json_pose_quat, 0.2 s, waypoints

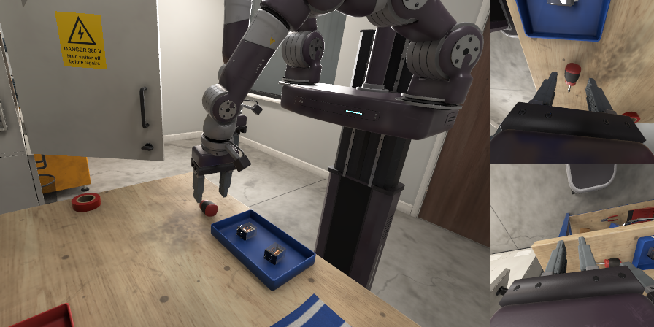R 315 -210 101, 1 0 -100, 0 100 0, 26. L 456 -85 63, -2 -17 -98, 99 -13 0, 56. Camera 771 402 370, -61 -71 -36, -77 63 7
{"right": {"position": [0.315, -0.210, 0.101], "rotation": [0.003, 0.000, 1.000, 0.002], "gripper": 0.026}, "left": {"position": [0.456, -0.085, 0.063], "rotation": [0.058, 0.749, 0.657, -0.066], "gripper": 0.056}}

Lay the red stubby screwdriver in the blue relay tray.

{"left": {"position": [0.456, -0.086, 0.056], "rotation": [0.057, 0.746, 0.660, -0.066]}}
